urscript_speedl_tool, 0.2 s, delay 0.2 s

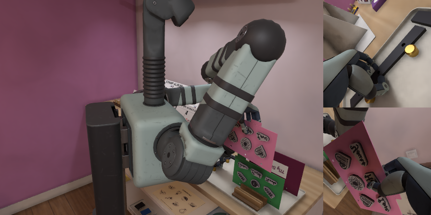R 300 347 734, 17 97 -18, 80 -3 60, 3, tips 13 31 104, 18 47 106, 4 46 105, -11 45 102. L 280 689 1030, -2 100 1, 60 2 -80, 8, tips 15 -24 90, 16 -53 91, 5 -37 57, -9 -34 52. Base. Camera 690, 0 34 94, 100 0 0

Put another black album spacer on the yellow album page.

speedl(in_tool([0.000, 0.000, 0.000, 0.00, 0.00, 0.00]), a=5) # right
rq_move(255) # right
set_thumb([0.000, 0.000, 0.000]) # right
set_index([0.000, 0.000, 0.000]) # right
set_middle([0.000, 0.000, 0.000]) # right
set_ring([0.000, 0.000, 0.000]) # right
speedl(in_tool([0.016, -0.054, -0.139, -0.05, 0.00, 0.15]), a=5) # left
rq_move(255) # left
set_thumb([0.000, 0.000, 0.000]) # left
set_index([0.000, 0.000, 0.000]) # left
set_middle([0.000, 0.000, -0.008]) # left
set_ring([0.000, -0.003, -0.005]) # left
set_base([0.000, 0.000, 0.00])
